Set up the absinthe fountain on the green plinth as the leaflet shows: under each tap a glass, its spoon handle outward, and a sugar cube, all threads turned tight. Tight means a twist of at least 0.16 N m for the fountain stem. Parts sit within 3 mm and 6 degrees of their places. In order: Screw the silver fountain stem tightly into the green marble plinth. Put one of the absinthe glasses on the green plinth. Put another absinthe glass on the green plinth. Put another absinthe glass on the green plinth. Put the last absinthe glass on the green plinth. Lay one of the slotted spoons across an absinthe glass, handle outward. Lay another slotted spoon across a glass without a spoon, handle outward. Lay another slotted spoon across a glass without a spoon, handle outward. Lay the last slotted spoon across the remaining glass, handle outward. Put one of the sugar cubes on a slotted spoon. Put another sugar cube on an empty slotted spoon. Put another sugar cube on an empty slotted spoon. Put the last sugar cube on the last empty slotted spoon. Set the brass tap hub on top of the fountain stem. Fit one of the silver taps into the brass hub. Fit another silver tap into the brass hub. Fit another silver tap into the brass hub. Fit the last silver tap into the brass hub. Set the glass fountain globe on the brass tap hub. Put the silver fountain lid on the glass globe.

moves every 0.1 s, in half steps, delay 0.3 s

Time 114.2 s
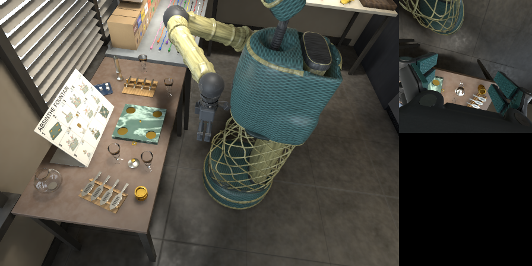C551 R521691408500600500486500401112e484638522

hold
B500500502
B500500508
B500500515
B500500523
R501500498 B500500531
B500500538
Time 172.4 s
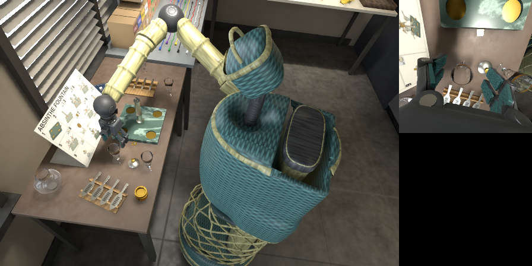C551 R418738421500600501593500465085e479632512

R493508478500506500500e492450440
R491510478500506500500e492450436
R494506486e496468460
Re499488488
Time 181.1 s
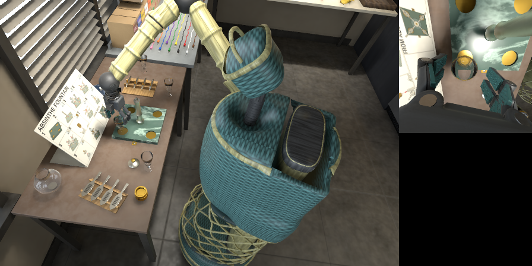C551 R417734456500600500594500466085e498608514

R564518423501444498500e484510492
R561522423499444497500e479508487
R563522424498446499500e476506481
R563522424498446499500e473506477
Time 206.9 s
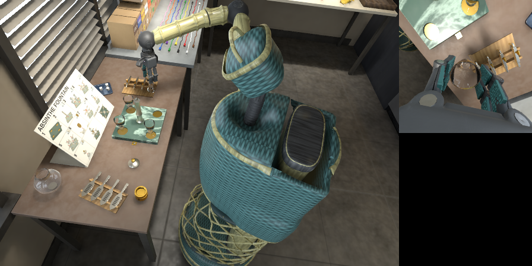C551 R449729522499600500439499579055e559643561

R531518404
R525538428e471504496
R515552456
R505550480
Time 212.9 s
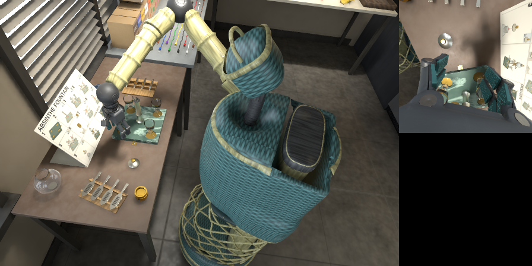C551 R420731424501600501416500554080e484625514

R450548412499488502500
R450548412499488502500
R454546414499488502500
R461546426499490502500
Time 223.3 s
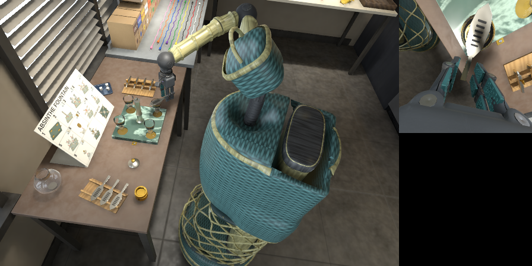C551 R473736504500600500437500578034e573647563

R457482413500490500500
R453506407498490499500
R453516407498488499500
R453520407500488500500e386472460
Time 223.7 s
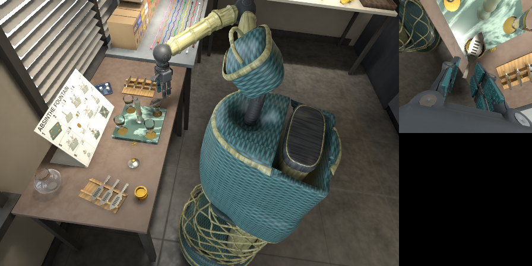C551 R467724492500600501434499575034e559635558

R452522404499488502500
R452522404497490501500
R454520405497490501500
R453520407499488502500
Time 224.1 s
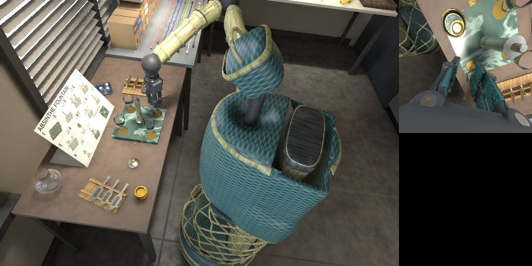C551 R457727473501600501428500569034e534628549

R453520407499488502500
R454522405500488500500
R453520407500490500500
R451520406497490501500e411514437
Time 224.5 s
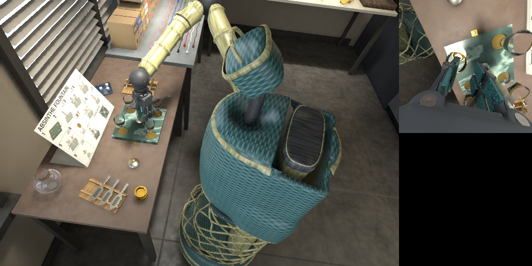C551 R446732452500600501422500563034e511624536

R451520406497488501500
R452522409499488502500
R453522407499490502500
R453520407499490502500
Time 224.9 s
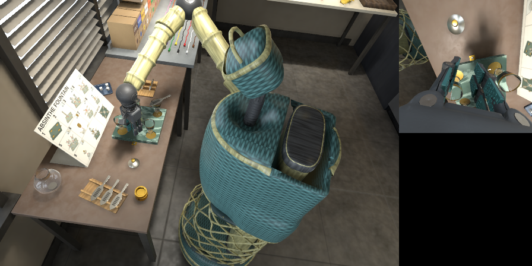C551 R436736432501600501417500556034e491626521

R453520407499488502500
R453520407499488502500
R453522407499488502500
R452522409499490502500
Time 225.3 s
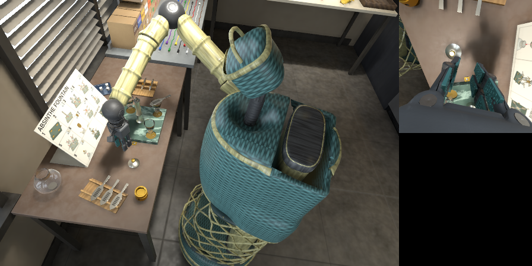C551 R426740412501600501413500549034e474629504

R456524415499490502500
R466538434499492502500
R478550455499494502500
R488544480
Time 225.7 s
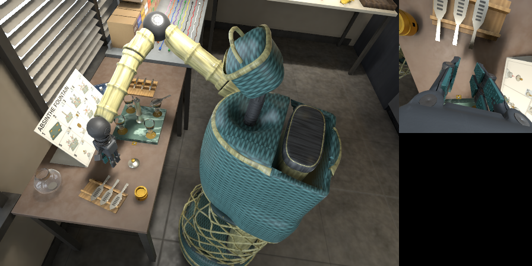C551 R415744392500600501409500541034e462635487

R494532495
R500516500
hold
hold
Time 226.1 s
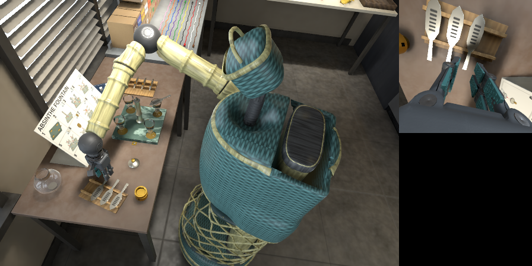C551 R411753384500600501408500538034e457641481

hold
hold
R500500500
hold
hold
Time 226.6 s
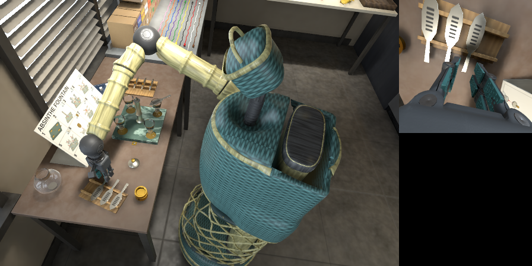C551 R411755384500600500408500538034e456641481

R498514499
R496530498
R498540499
R498540499
R500530500500500500500
R501518498
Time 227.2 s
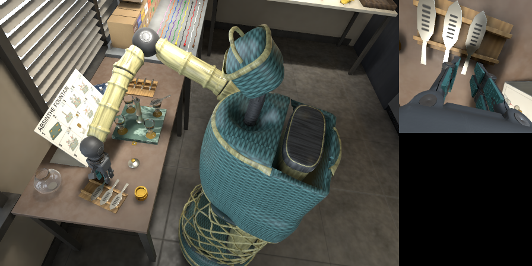C551 R411760384500600500408500538034e455645480

R501508498
hold
hold
hold
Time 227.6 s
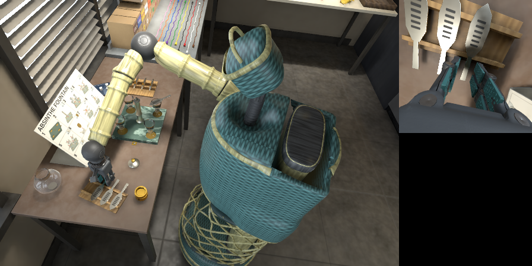C551 R411765384500600500408500538034e454647479

hold
hold
hold
R500500500500500500474
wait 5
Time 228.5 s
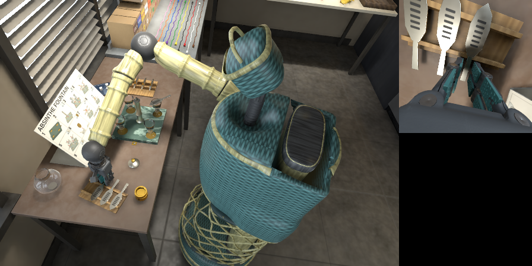C551 R411765384500600500408500538012e454647479

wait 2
R499472502
R499442506
R501418521500494500500
R499410542500490500500
R499422569499484497500
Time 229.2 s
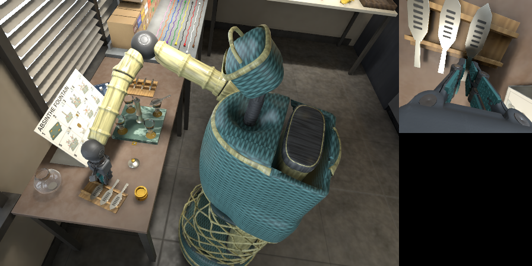C551 R410759384500600500408500538011e455644480

R497440590501478498500
R495460603500476500500
R497472608500474500500
R498480611501474498500
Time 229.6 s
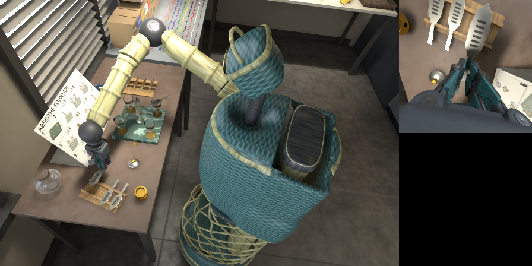C551 R410742398500600500404500527011e464636494

R496480610501474498500
R497480608500474500500
R496480610502472501500
R495480612503472499500
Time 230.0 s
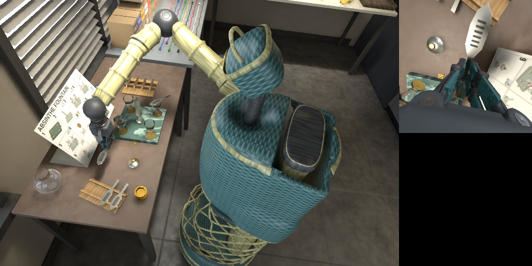C551 R410737422500600500400500507011e476637513

R496480610503474499500
R496478610500474500500
R497478608500474500500
R496478610502474501500
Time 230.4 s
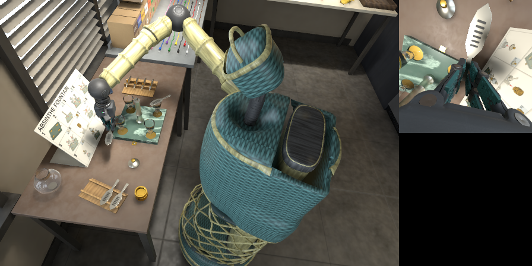C551 R409733446500600500401500487011e490638528

R496480610502474501500
R496478610503474499500
R497478608501474498500
R497478608500474500500
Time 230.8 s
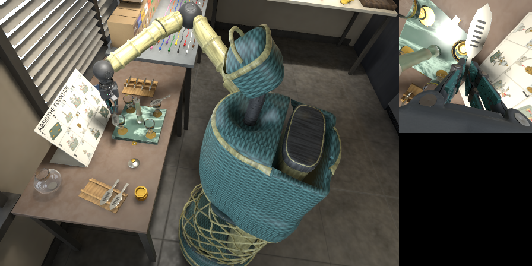C551 R409728470500600500406499467011e503641540

R497482608502474501500
R497494608502474501500
R496512601502474501500
R495540572502482501500
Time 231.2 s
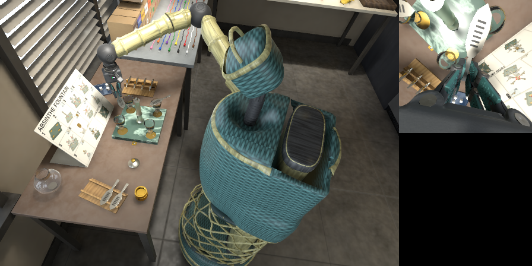C551 R408724494500600499414500449011e514644548

R498560539503490499500
R497556514
R499536502
R501518498
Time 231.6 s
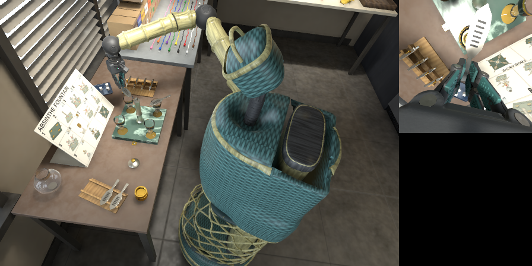C551 R408731511500600500422500438011e518650552

R501506498
hold
hold
hold
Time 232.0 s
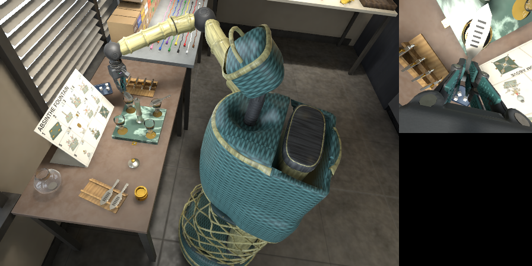C551 R408736511500600500422500437011e518652552

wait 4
R499498497
hold
hold
hold
R501500498
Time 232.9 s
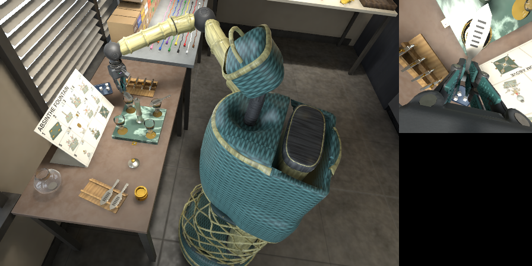C551 R408736511500600500422500437011e518652552

R501504498499500502500
R501506498
R502508501
R500508500
R500508500e499510502
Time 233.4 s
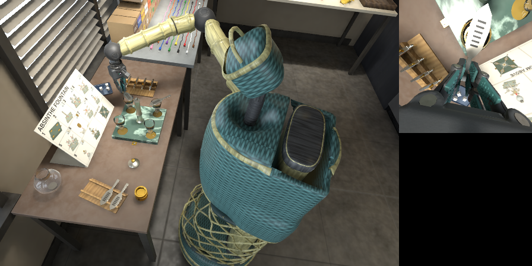C551 R408737511499600500422499437011e518652552

R501508498e499510502
R501508498e499508502
R501506498
hold
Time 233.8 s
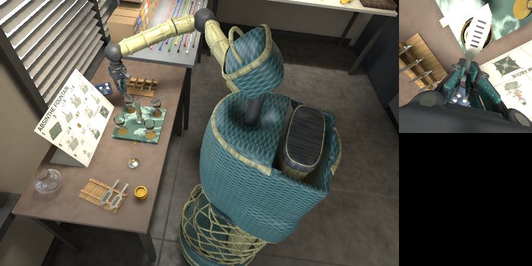C551 R408739511499600500422499437011e518654553

R500500500
hold
hold
R501500498500500500522
hold
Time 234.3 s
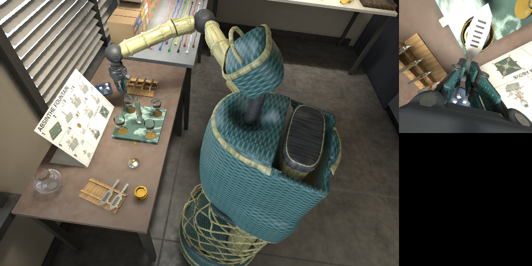C551 R408740511499600500422499437011e518654553

hold
hold
hold
hold
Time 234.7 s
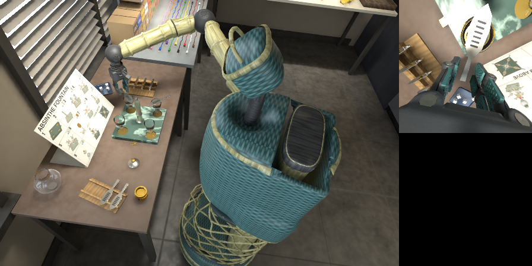C551 R408740511499600500422499437034e518654553

R499472497
R500444491
R505424469500506500500
R507424441500514500500
R510454413500520500500
R510488395500524500500
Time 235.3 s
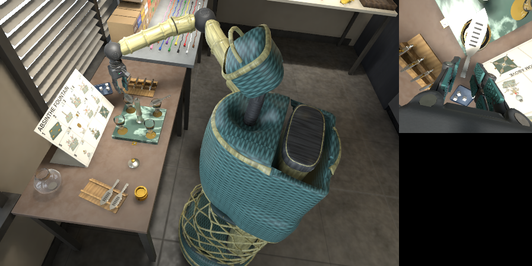C551 R408732510499600500422499438034e519650552

R513512390499524497500
R513518390499524497500
R513520390500526500500
R513520390499526502500
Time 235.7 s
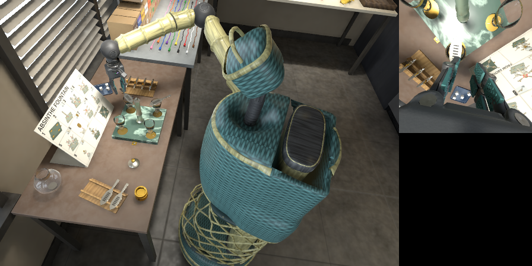C551 R410725491499600500413499451034e513643547

R513520390498526499500e449494463
R513520390498524499500
R513522390498524499500
R513520390498526499500
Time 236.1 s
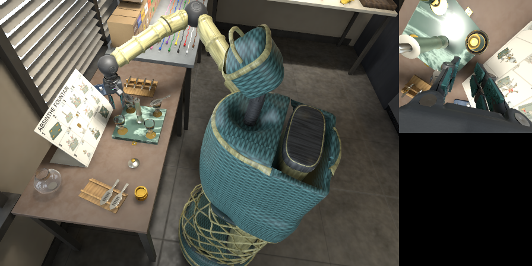C551 R413729467499600501405499469034e502640539

R513518390500526500500
R513520390499524502500
R513520390497524501500
R515520391498526499500
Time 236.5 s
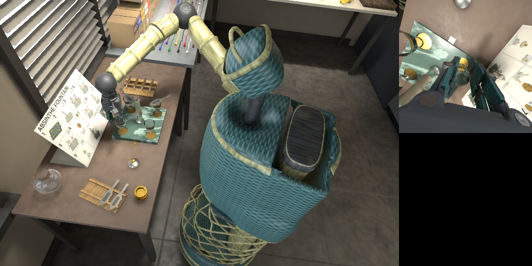C551 R415734443500600501401500487034e489637527

R514520393498526499500
R513520390500524500500
R512518392500524500500
R513518390497526501500
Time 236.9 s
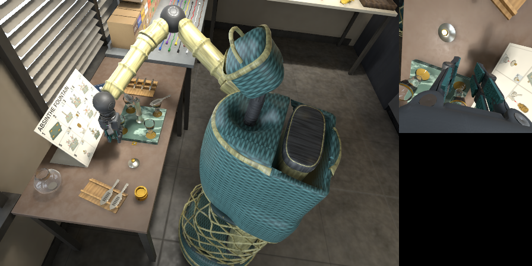C551 R418738419500600501400500507034e476635511

R513520390497526501500
R512524396500524500500
R510538418500518500500
R507552445499512502500
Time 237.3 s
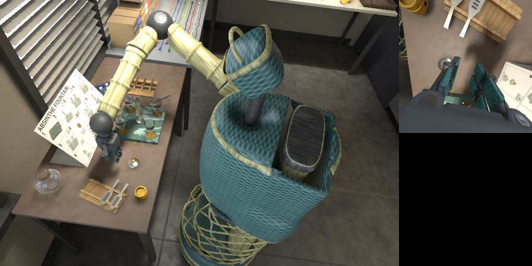C551 R421742395500600500403500526034e465634492

R504548475497506501500
R502534492
R500516500
hold
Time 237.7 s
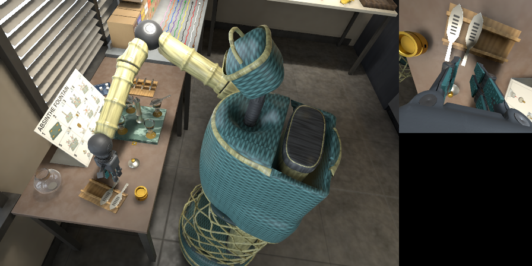C551 R422752380500600501407500537034e457638479

hold
hold
hold
hold
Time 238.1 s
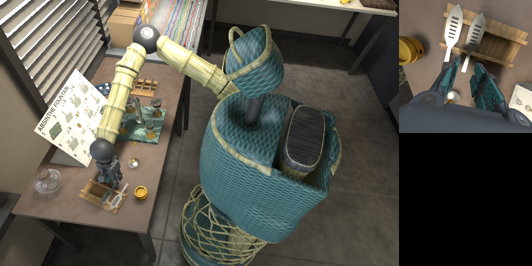C551 R422755379500600500407500537034e457639479

hold
R500516500
R500530500
R501538498500502500500
R501536498
R500528500
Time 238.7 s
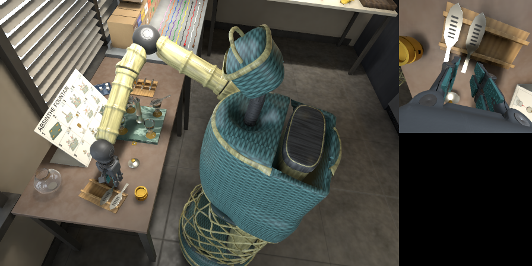C551 R422758379500600500407500537034e456641479

R500518500
R500510500
hold
hold
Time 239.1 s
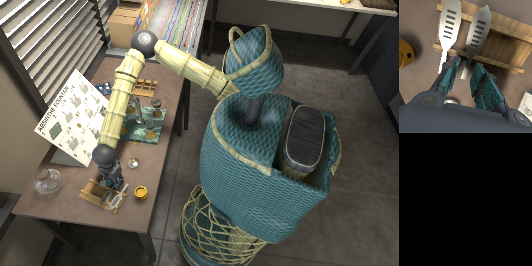C551 R422764379500600500408500538034e454644477

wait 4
R500498500500500500474
hold
hold
hold
